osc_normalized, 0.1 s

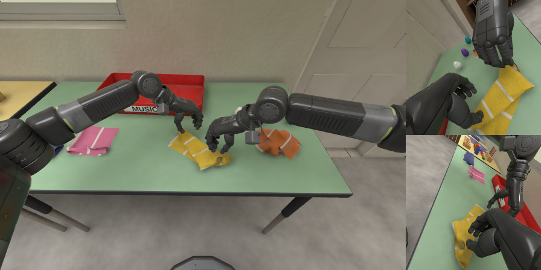R 472 -50 85, -5 4 -100, 38 92 2, 12, tips 15 33 124, 21 61 126, 4 60 125, -13 61 122, -28 63 109. L 573 49 80, -4 -4 -100, -40 92 -2, 41, tips 15 -19 124, 21 -75 125, 4 -75 126, -13 -75 121, -28 -77 109. Base. Head 0 40. Camera 142 0 512, 68 0 -74, 0 -100 0

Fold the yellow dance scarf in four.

[0.003, -0.038, -0.001, -0.013, 0.002, -0.078, 0.56, 0.000, -0.035, 0.000, 0.000, 0.035, 0.000, 0.000, 0.035, 0.000, 0.000, 0.035, 0.000, 0.002, 0.035, 0.000, -0.008, 0.050, -0.007, 0.000, 0.000, 0.102, 0.18, 0.000, 0.000, 0.000, 0.000, 0.000, 0.000, 0.000, 0.000, 0.000, 0.000, 0.000, 0.000, 0.000, 0.000, 0.000, 0.000, 0.000, 0.000, 0.000, 0.000]
